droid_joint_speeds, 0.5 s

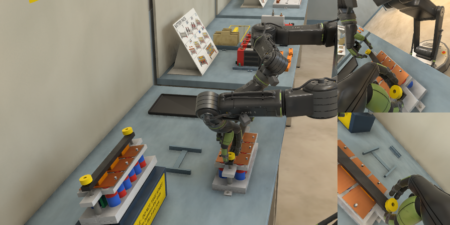R joints 90 0 -93 100 53 -91 96, 434 116 124, 0 -1 -100, 100 7 0, 36, tips 15 21 124, 24 72 125, 6 73 125, -10 40 66, -22 39 59. L joints 94 55 -100 60 130 -99 -111, 476 381 124, 0 0 -100, 44 90 0, 37, tips 15 -21 125, 24 -72 126, 7 -72 125, -9 -41 66, -21 -39 60. Torso joints 427. Base. Camera 460 1640 822, 14 -90 -40, -99 -14 -4

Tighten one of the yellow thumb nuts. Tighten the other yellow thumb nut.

[-0.04, 0.43, 0.03, -0.04, 0.61, 1.17, -2.13, 0.63, 0.000, 0.000, 0.000, 0.000, 0.000, 0.000, 0.000, 0.000, 0.000, 0.000, 0.000, 0.000, 0.000, 0.000, 0.000, 0.10, 0.63, -0.05, 0.90, -0.29, 1.21, 1.78, 0.62, 0.000, 0.000, 0.000, 0.000, 0.000, 0.000, 0.000, 0.000, 0.000, 0.000, 0.000, 0.000, 0.000, 0.000, 0.000, 0.004, 0.000, 0.000, 0.000]
